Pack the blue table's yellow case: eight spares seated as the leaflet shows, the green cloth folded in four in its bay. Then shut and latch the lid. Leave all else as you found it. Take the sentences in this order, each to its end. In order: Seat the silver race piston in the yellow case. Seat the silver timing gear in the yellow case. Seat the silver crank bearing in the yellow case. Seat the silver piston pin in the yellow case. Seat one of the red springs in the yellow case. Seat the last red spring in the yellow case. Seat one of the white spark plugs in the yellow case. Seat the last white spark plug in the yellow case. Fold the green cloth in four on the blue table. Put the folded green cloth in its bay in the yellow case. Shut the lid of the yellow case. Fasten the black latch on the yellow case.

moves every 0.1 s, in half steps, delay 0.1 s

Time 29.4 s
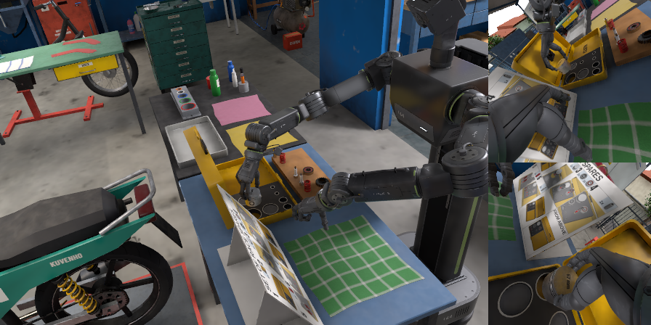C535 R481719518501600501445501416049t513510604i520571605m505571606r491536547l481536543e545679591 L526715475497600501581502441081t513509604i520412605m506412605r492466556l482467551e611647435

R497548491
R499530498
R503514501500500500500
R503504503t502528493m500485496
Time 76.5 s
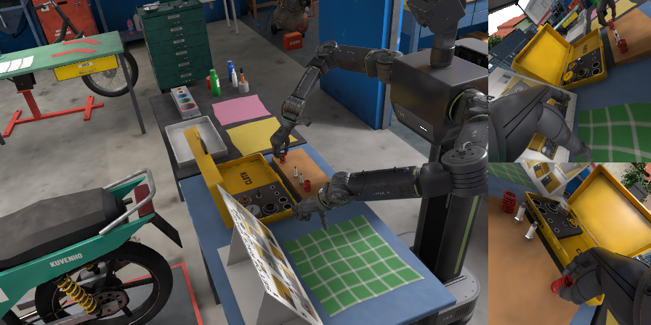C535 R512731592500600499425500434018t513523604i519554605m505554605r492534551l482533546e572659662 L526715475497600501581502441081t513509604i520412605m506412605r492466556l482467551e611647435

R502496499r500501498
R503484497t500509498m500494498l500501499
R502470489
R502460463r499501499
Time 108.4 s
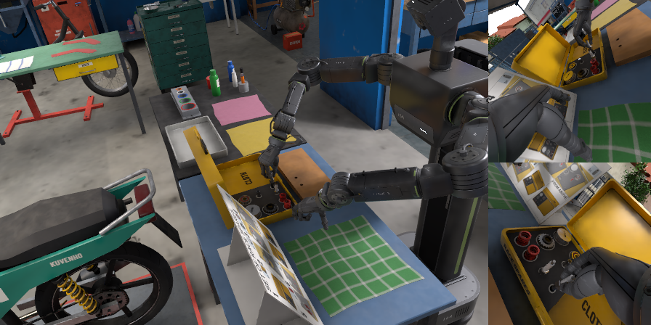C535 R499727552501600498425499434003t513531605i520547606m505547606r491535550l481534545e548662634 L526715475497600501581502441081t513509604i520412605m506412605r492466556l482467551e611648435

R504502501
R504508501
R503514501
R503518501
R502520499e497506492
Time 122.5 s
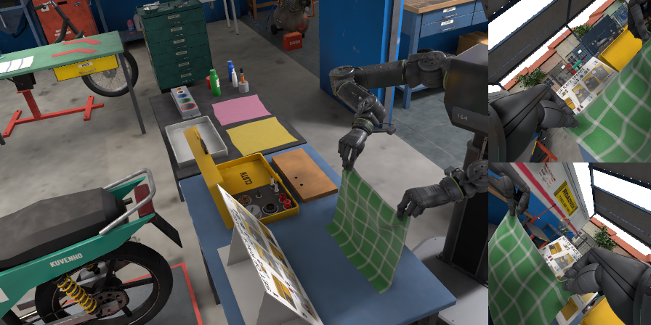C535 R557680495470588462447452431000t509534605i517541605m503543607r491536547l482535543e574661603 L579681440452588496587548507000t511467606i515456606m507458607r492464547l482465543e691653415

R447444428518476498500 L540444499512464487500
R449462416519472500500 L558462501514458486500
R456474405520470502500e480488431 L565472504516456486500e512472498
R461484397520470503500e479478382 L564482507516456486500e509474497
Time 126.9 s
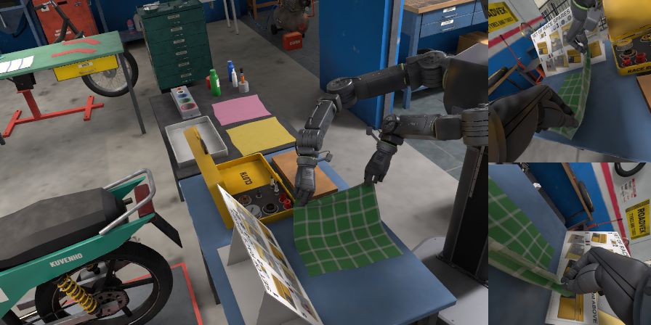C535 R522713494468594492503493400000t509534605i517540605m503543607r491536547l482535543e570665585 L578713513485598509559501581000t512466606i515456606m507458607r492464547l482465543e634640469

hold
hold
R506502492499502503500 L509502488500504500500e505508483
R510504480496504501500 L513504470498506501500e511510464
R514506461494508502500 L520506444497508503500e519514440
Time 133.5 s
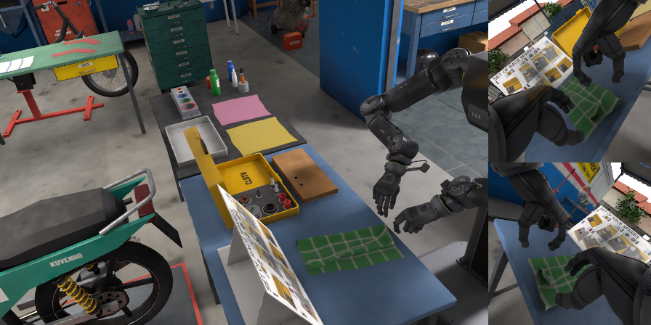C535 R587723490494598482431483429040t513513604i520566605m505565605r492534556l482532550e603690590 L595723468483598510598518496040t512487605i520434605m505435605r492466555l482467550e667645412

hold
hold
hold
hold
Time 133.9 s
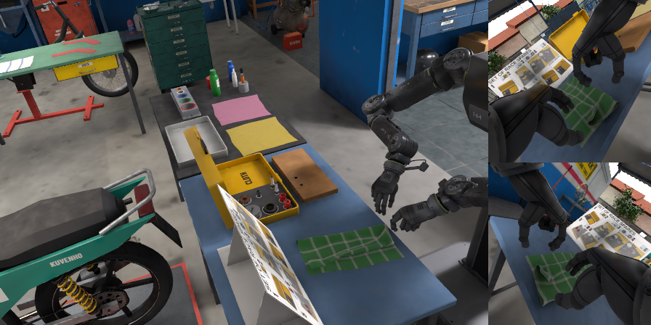C535 R587723491494598482430483430040t513513604i520566605m505565605r492534556l482532550e605690591 L594724470483598511598517495040t512487605i520434605m505435605r492466555l482467550e664645412

hold
R504502499498500505500t500502500i500498500m500498500 L506498494
R503506497493500509500t500505500i500495500m500495500 L510496486e518508490
R507510495488500515500 L517494475e533510480
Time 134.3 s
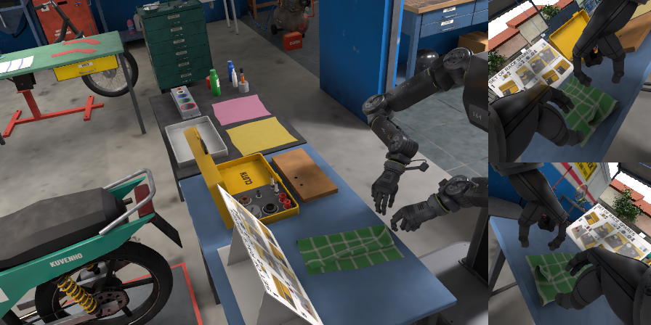C535 R587723491493598481430482431038t513514604i520565605m505564605r492534556l482532550e606690591 L595723469483598511598517495040t512487605i520434605m505435605r492466555l482467550e664645412

R508514493484500521500t500505500i500496500m500496500 L522492467498500501500e542510475
R509516490483500523500t500504500i500496500m500497500 L525492462e544502476
R507518491482500526500t500501500i499500500m500499500 L526492459
R507520491482502526500t500507499i499497500m500496499r500500499l501501499 L526492459
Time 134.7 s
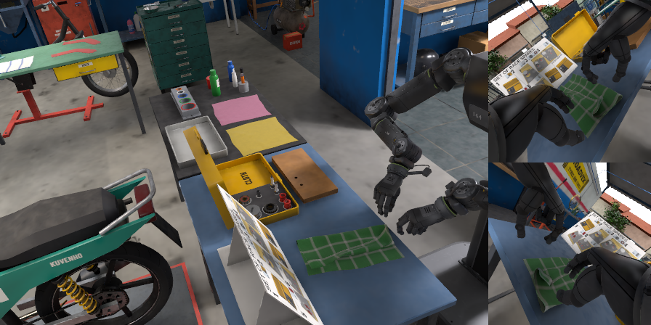C535 R588725489483595473433469433027t513519604i520559605m505559605r492534556l482532550e609694593 L598722464483598510598518495040t512487605i520434605m505435605r492466555l482467550e670646408

R507520491480502526500t500499500i500501500m500500501r500500499l501500500 L526492459497500499500e550504478
R507520491479500524500t500506499i500497500m500497500l500500499 L525492457e550504480
R507518491479500524500t500498501i501499501m500501501r500500501l500500501 L526492459
R507518491482500526500t500504499i500498500m500498499r500500501l500501500 L526492459
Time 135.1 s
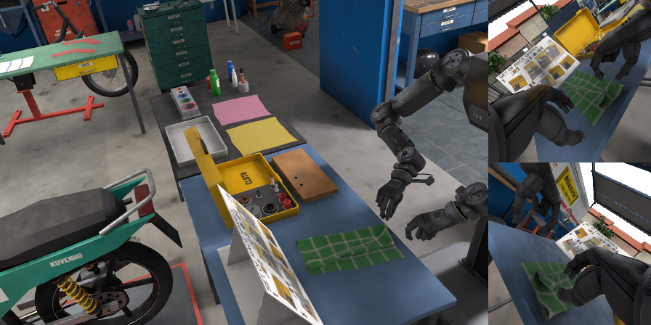C535 R588728487470588463438452437023t513522604i520558605m505557605r492534555l482533550e615701594 L602721457483598509598517495040t512487605i520434605m505435605r492466555l482467550e678646405

R507520491482500526500t500498501i501500500m500501500l500500501 L526492459e550504485
R507520489481500524500 L525492462498500501500
R505522490482500521500i500501500 L521492463
R500522489488500515500 L519496470
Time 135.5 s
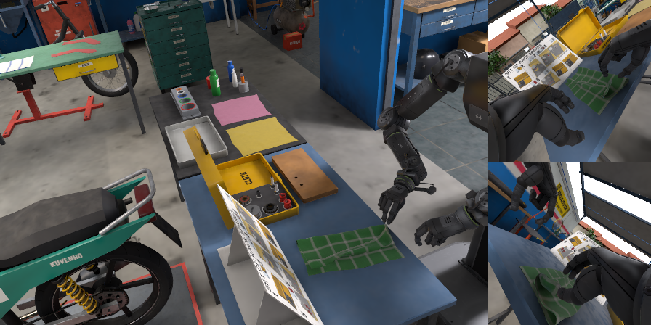C535 R589731485458579454446438443024t513521605i520558605m505558605r492534556l482533550e622707594 L606720450483598509598517494040t512487605i520434605m505435605r492466555l482467550e687647402

R496524489 L514496474
R489526487e511508488 L510498480e524506496
R486528486e503506478 L508498480e522508496
R486528484e502504476 L509500482e520508497
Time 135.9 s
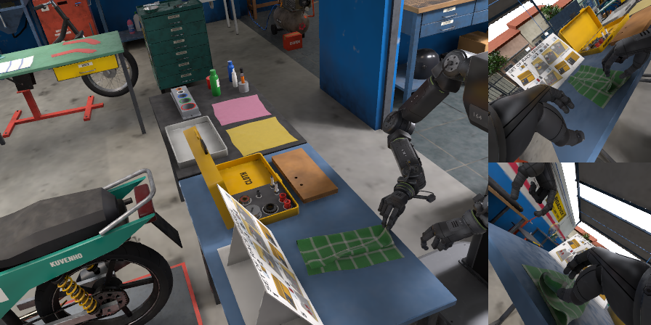C535 R587735483455575451449433445024t513521605i520558605m505558605r492534556l482533550e627710593 L608720446483598508598518494040t512487605i520434605m505435605r492466555l482467550e692647401

R486526486e501506478 L507500485
R490516491e500504483 L507498489
Re501502491
hold
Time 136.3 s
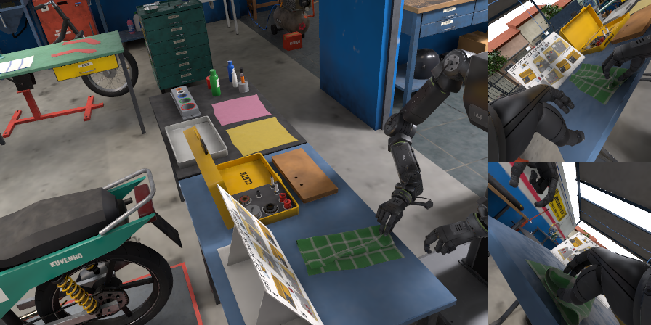C535 R585739480455575451449434445024t513521605i520558605m505558605r492534556l482533550e627711589 L609720443483598508598518494040t512487605i520434605m505435605r492466555l482467550e696647401

Rt500504500i500498500m500497500
Rt500506500i500495500m500495500
Rt500506500
Rt500506500i500495500m500495500
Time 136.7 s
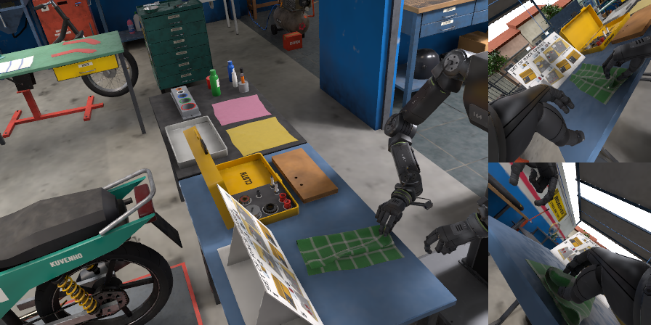C535 R585739480455575451449434445018t513525605i520555605m505555605r492534556l482533550e627711589 L609720443483598508598518494040t512487605i520434605m505435605r492466555l482467550e696647401

Rt500505500i500495500m500495500
Rt500505500i500495500m500495500
Rt500506500i500495500m500495500
Rt500506500i500495500m500495500
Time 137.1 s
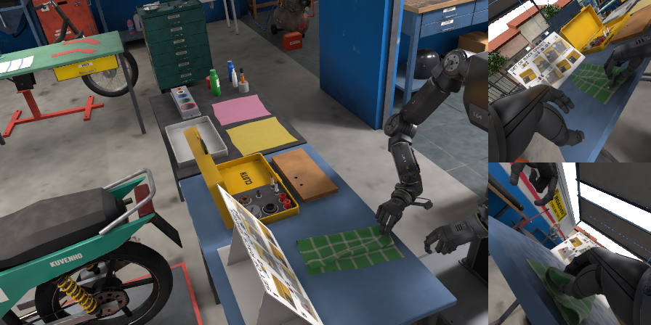C535 R585739480455575451449434445006t513531605i520549605m505549605r492534556l482533550e627711589 L609720443483598508598518494040t512487605i520434605m505435605r492466555l482467550e696647401

Rt500506500i500495500m500495500
Rt500506500i500495500m500495500
Rt500507499i500494499m500494500
Ri500493499m500494500
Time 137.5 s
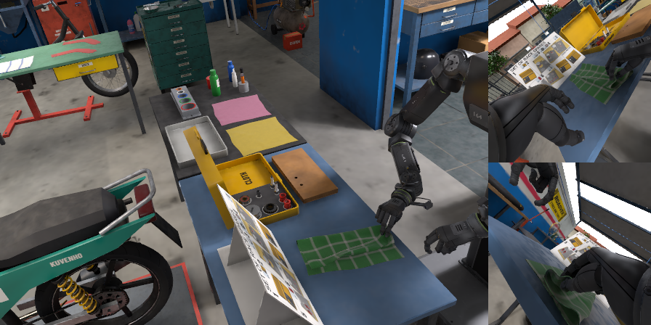C535 R585739480455575451449434445000t512535606i521545606m505545606r492534556l482533550e627711589 L609720443483598508598518494040t512487605i520434605m505435605r492466555l482467550e696647401

Rm500497498
Rt501514496i498495498m499495497r500500499l500500499
Rt502522493i496492497m499491495r500500497l501500498
Rt503526490i496491496m498488494
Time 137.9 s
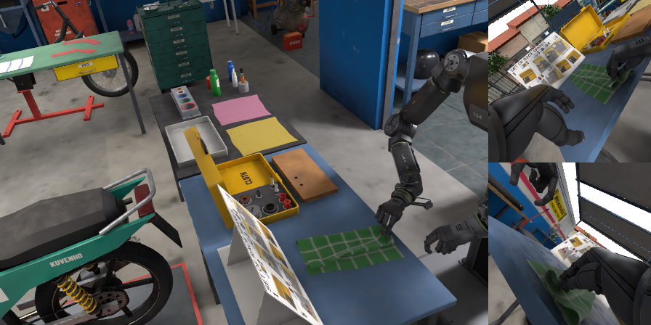C535 R585739480455575451449434445000t512535606i521542605m506543606r492534555l482533550e627711589 L609720443483598508598518494040t512487605i520434605m505435605r492466555l482467550e696647401

Rl501500498
Rm497489494r500500498l501500498
Rr500500498
Rr500500498l500500498
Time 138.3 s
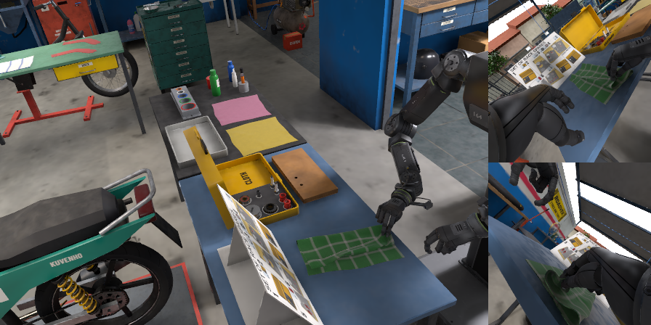C535 R585739480455575451449434445000t512536605i521542605m507543607r492534552l483533547e627711589 L609720443483598508598518494040t512487605i520434605m505435605r492466555l482467550e696647401

Rr500500498l500500498
Rr500500498
Rr500500498l500500498
Rr500500498
Rr500501498l500501498
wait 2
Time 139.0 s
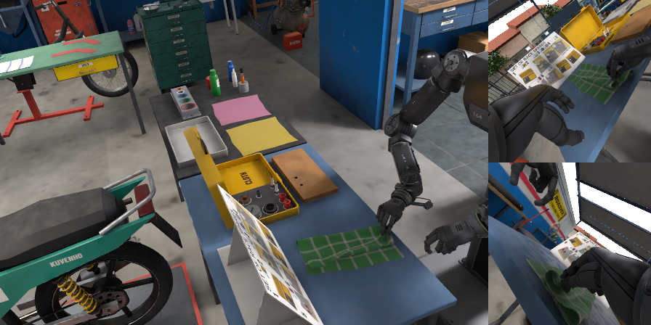C535 R585739480455575451449434445000t511536605i521542605m505543606r492534548l482534543e627711589 L609720443483598508598518494040t512487605i520434605m505435605r492466555l482467550e696647401

Rr500501499l500501499 L499500504
R499498503
hold
Rr499501499l500501500
hold
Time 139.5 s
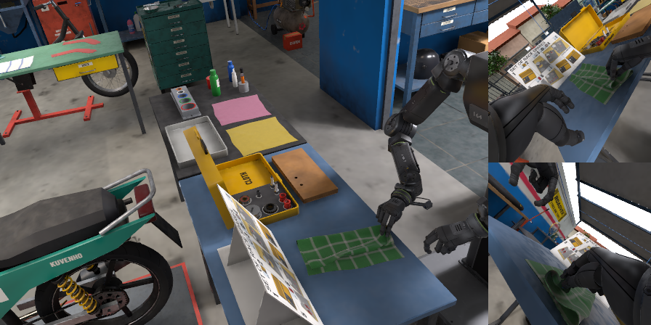C535 R585739480455575451449434445000t511536605i521542605m505543606r492535547l482535543e627711589 L609720443483598508598518494040t512487605i520434605m505435605r492466555l482467550e695647401

hold
R503494501502496499500r500501500
R502490499506492498500
R502484499509486495500
R501480497512482492500
R501476497514478491500
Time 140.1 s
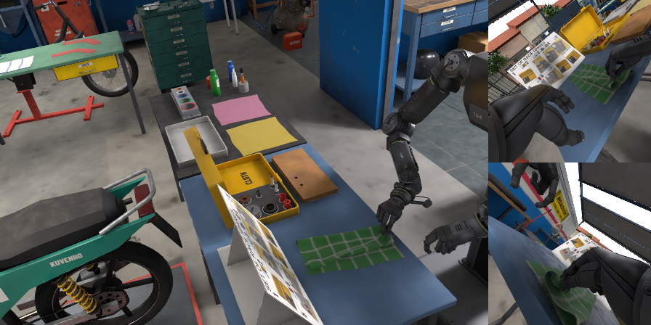C535 R585738480457576452450435442000t511536605i521541605m505543606r491536547l482535543e625709589 L609720443483598508598518494040t512487605i520434605m505435605r492466555l482467550e695647401

R503474497514478491500
R503476497514478491500
R503476497515478488500
R502476495515476488500
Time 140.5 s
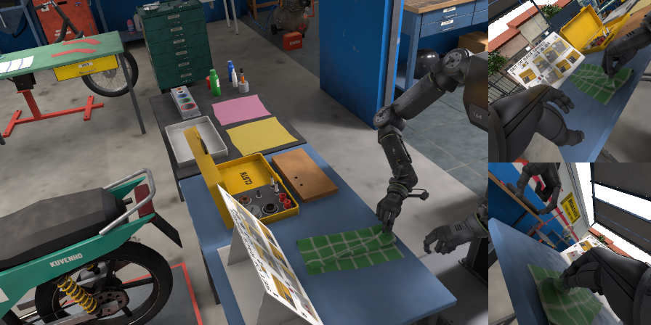C535 R586735479467582453455442432000t511536605i521541605m505543607r492536547l482535543e616702591 L609720443483598508598518494040t512487605i520434605m505435605r492466555l482467550e695647401

R502474493515476488500
R502478493516476490500
R502478493516478492500
R501482491517478494500
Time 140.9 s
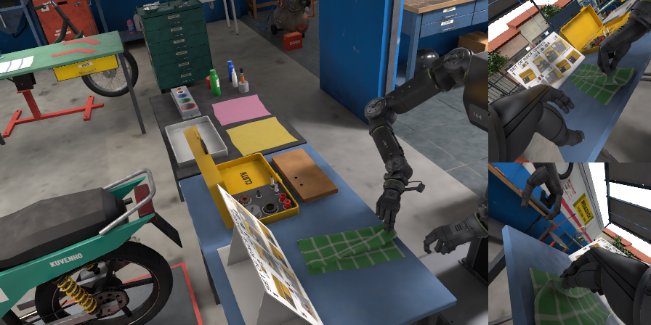C535 R586731478478587457461451422000t511536605i521541605m505543607r492536547l482535543e606692590 L609720443483598508598518494040t512487605i520434605m505435605r492466555l482467550e695647401

R500482489517478494500
R502484489517478494500
R504484488517478494500
R502484489518478496500
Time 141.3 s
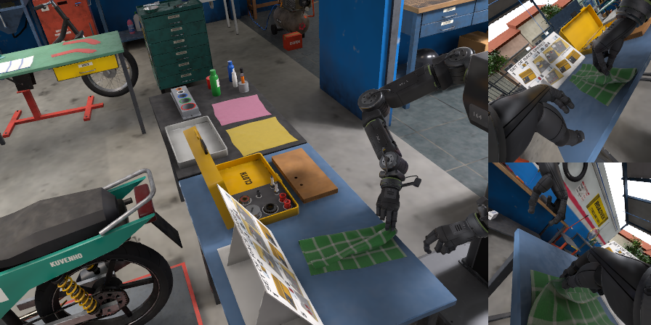C535 R586729476486592463470460414000t511536605i521541605m505543607r492536547l482535543e599681586 L609720443483598508598518494040t512487605i520434605m505435605r492466555l482467550e696647401

R502484489518478496500e462406454
R502484489518478496500
R502486489518478496500
R502486489520478495500
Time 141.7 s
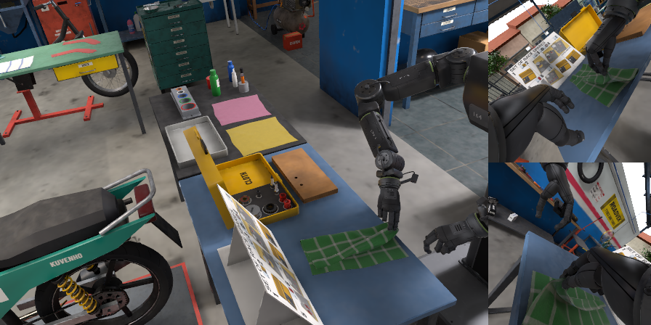C535 R587727474492595470480469407000t511536605i521541605m505543606r492536547l482535543e593667580 L609720443483598508598518494040t512487605i520434605m505435605r492466555l482467550e696647401

R502486489518478496500
R502486489515482495500
R502488493514486497500
R499490496
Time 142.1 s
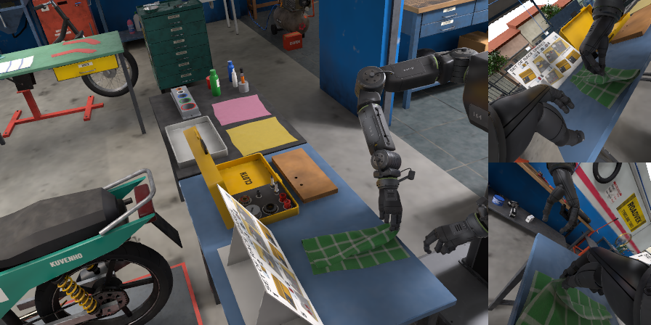C535 R587725472498598479491479403000t511536605i521541605m505543607r492536547l482535543e590650569 L609720443483598508598518494040t512487605i520434605m505435605r492466555l482467550e696647401

hold
R501496502502498499500
hold
hold
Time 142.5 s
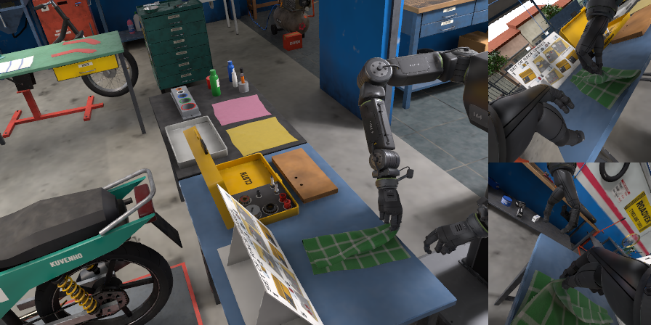C535 R587724472499599483494483402000t511536605i521541605m505543607r492536547l482535543e591641563 L609720443483598508598518494040t512487605i520434605m505435605r492466555l482467550e696647401

hold
hold
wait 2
R504500505
hold
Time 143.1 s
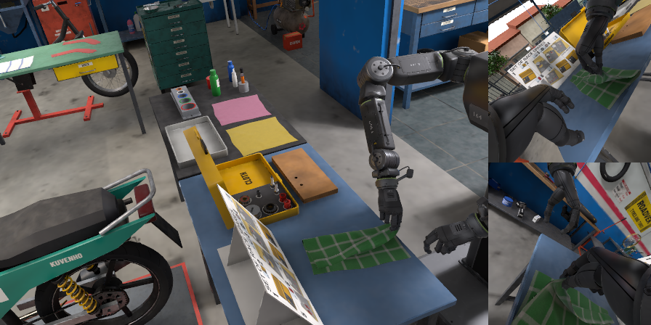C535 R587724472499599483494483402000t511536605i521541605m505543607r492536547l482535543e591641562 L609720443483598508598518494040t512487605i520434605m505435605r492466555l482467550e696647401

hold
hold
hold
R506498504 B501500500
R508498504 B502500500
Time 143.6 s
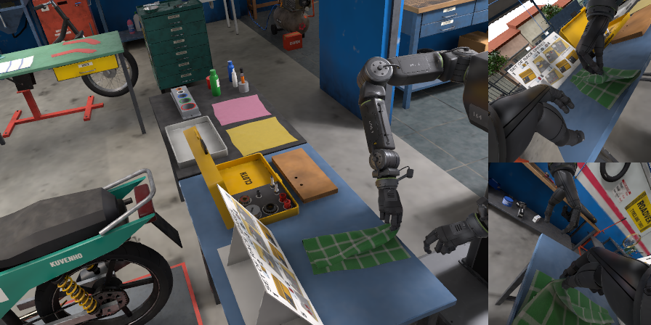C535 R587724472499599483494483402000t511536605i521541605m505543607r492536547l482535543e591641562 L609720443483598508598518494040t512487605i520434605m505435605r492466555l482467550e696647401

R512500504 B504500500
R515500505 B506500500
R518500509 B508500500
R520498510 B509499500
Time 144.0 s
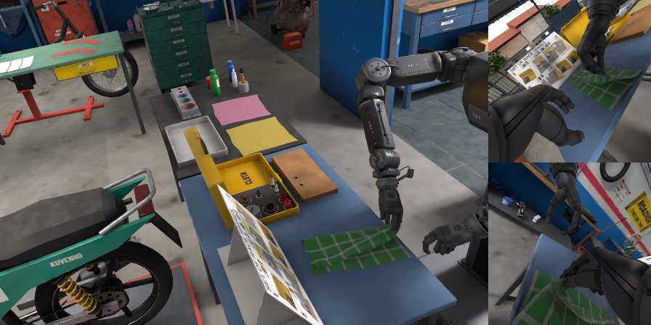C535 R587724472499599483494483402000t511536605i521541605m505543607r492536547l482535543e590642563 L608720443483598508598518494040t512487605i520434605m505435605r492466555l482467550e694647400

R526500512 B510499500
R530498513 B511500500
R533498514 B513500500
R536500513 B514500500
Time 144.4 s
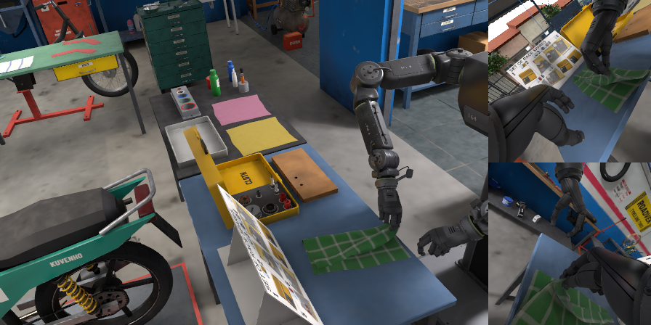C535 R587724472499599483494483402000t511536605i521541605m505543607r492536547l482535543e585646566 L603720441483598508598518494040t512487605i520434605m505435605r492466555l482467550e690647399

R536500513 B515499500
R539500514 B515499499
R540498516 B516499499
R542498517 B517500500
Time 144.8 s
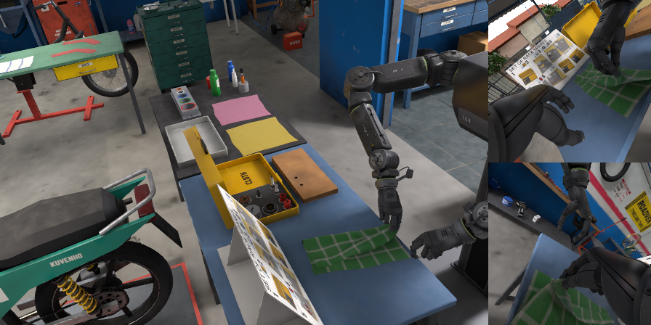C535 R587724472499599483494483402000t511536605i521541605m505543607r492536547l482535543e579651568 L598720439483598508598518494040t512487605i520434605m505435605r492466555l482467550e685647397

R544498516 B518500500
R544500516 B518499500
R544500516 B517499500
R545500518 B517499500
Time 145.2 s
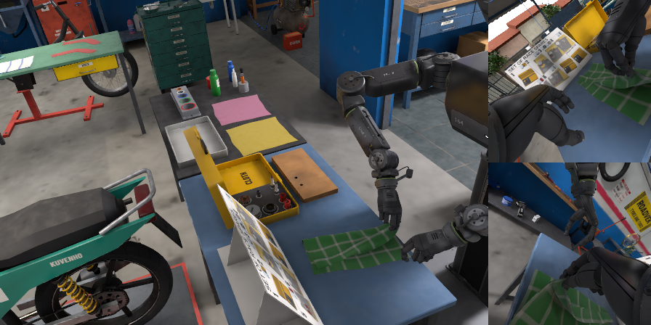C535 R587724472499599483494483402000t511536605i521541605m505543607r492536547l482535543e573655569 L591720437483598508598518494040t512487605i520434605m505435605r492466555l482467550e678647395

R545498518 B517500500
R543498514 B517500500
R541500513 B516500500
R539500514 B515499500
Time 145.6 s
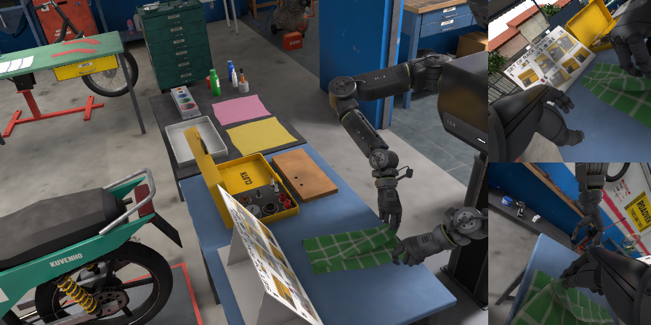C535 R587724472499599483494483402000t511536605i521541605m505543607r492536547l482535543e567659569 L584720435483598508598518494040t512487605i520434605m505435605r492466555l482467550e671647392

R537498514 B514499500
R535498515 B513499500
R531498515 B512500499
R529500511 B511500499
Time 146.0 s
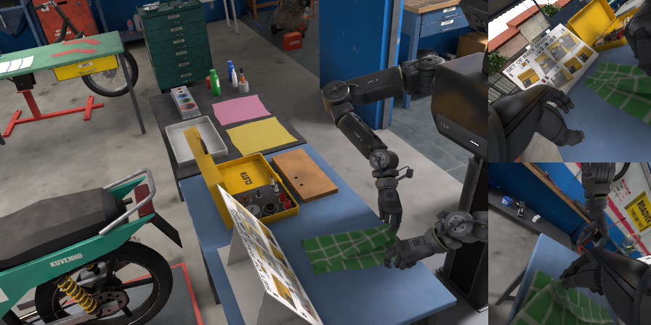C535 R587724472499599483494483402000t511536605i521541605m505543607r492536547l482535543e562662569 L579720433483598508598518494040t512487605i520434605m505435605r492466555l482467550e665647390

R525500510 B510500500
R522498507e500504500 B508499500
R518498509e499498498 B506500500
R515498507 B505500500
